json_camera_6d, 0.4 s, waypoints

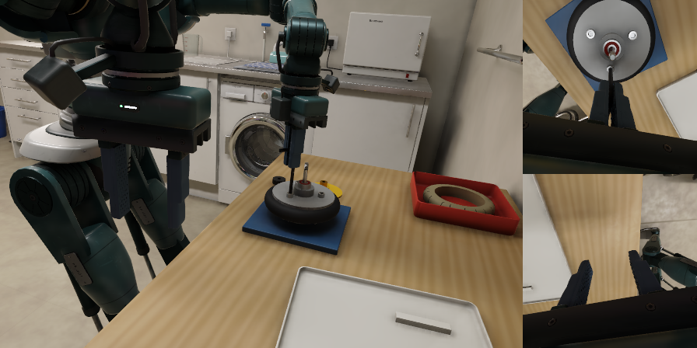R -112 34 364, -8 92 38, -98 -15 15, 49. L 56 -26 669, -7 92 37, 48 36 -80, 5. Base. Camera 371, 6 -92 -38
{"right": {"position": [-0.112, 0.034, 0.364], "rotation": [-0.194, 0.361, -0.912, -0.978, -0.146, 0.150], "gripper": 0.049}, "left": {"position": [0.056, -0.026, 0.669], "rotation": [0.877, -0.122, 0.465, 0.475, 0.361, -0.802], "gripper": 0.005}, "base": [0.000, 0.000, 0.000]}

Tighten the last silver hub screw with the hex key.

{"right": {"position": [-0.112, 0.034, 0.363], "rotation": [-0.194, 0.361, -0.912, -0.978, -0.146, 0.150], "gripper": 0.049}, "left": {"position": [0.056, -0.027, 0.672], "rotation": [0.902, 0.225, -0.368, -0.426, 0.316, -0.848], "gripper": 0.000}, "base": [0.000, 0.000, 0.000]}
